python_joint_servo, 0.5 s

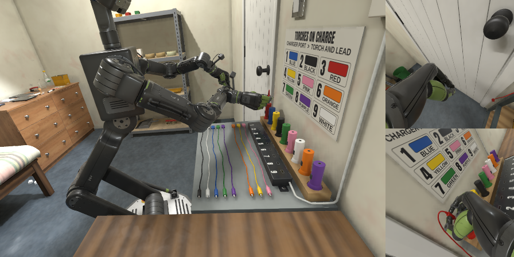R joints 53 2 -69 67 -33 -92 171, 671 -67 933, 98 4 -19, 5 -100 3, 1, tips 17 35 106, 19 57 108, 6 45 63, -10 42 56, -22 41 51. L joints 61 46 -60 109 34 -87 99, 566 211 931, 25 -29 -93, -77 -64 0, 0, tips 14 -38 125, 18 -49 125, 7 -43 73, -10 -40 65, -22 -40 59. Torso joints 388. Base. Camera 176 -855 1241, 12 89 -44, 97 -19 -11
right.servo_j([0.931, 0.037, -1.196, 1.173, -0.580, -1.613, 2.990])
right.gripper.move(0.001)
right.move_thumb(0.017, 0.035, 0.106)
right.move_index(0.019, 0.057, 0.108)
right.move_middle(0.006, 0.045, 0.063)
right.move_ring(-0.010, 0.042, 0.056)
right.move_little(-0.022, 0.041, 0.051)
left.servo_j([1.070, 0.798, -1.048, 1.897, 0.599, -1.514, 1.735])
left.gripper.move(0.000)
left.move_thumb(0.014, -0.038, 0.125)
left.move_index(0.018, -0.049, 0.125)
left.move_middle(0.007, -0.043, 0.073)
left.move_ring(-0.010, -0.040, 0.065)
left.move_little(-0.022, -0.040, 0.059)
torso.move(0.388)
base.move(0.000, 0.000, 0.000)

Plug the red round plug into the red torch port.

right.gripper.move(0.000)
right.move_thumb(0.018, 0.039, 0.104)
right.move_index(0.020, 0.053, 0.106)
right.move_middle(0.006, 0.045, 0.064)
right.move_ring(-0.010, 0.043, 0.057)
left.servo_j([1.070, 0.798, -1.049, 1.898, 0.599, -1.514, 1.735])
left.move_thumb(0.015, -0.041, 0.124)
left.move_index(0.018, -0.050, 0.125)
left.move_little(-0.021, -0.040, 0.059)
